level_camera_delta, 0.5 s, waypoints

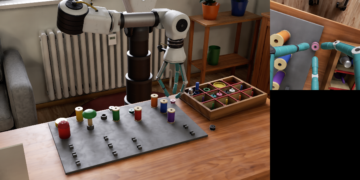R 148 644 1196, 0 100 0, 98 0 17, 29, tips 0 -21 199, 18 10 199, -18 10 199. Base. Camera 1534, 0 46 89, 100 1 0

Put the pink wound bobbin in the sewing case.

R500529500500500500499t500500500i500500500m500500500 B500500500
